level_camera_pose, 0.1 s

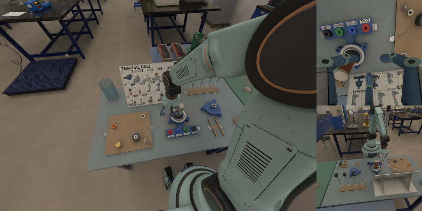R 63 539 330, 0 100 0, -88 0 48, 56, tips 0 -36 138, 31 18 138, -31 18 138. Base. Camera 683, 0 82 57, 100 0 0
R516635333500600500412500548056t500500500i500500500m500500500 B500500500

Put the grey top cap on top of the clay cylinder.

R505640326499600500417499555056t500500499m499500500
